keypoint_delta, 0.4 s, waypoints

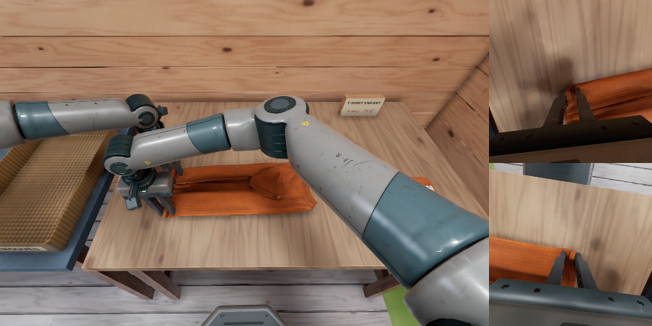R -234 626 319, 9 100 1, -100 9 -3, 24. L -237 626 467, 9 100 0, 100 -9 3, 24. Base. Camera 1440, 0 78 63, 100 0 0

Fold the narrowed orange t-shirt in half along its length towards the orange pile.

R508502501487501498510499499 L507502501486501498509499499 B500500500
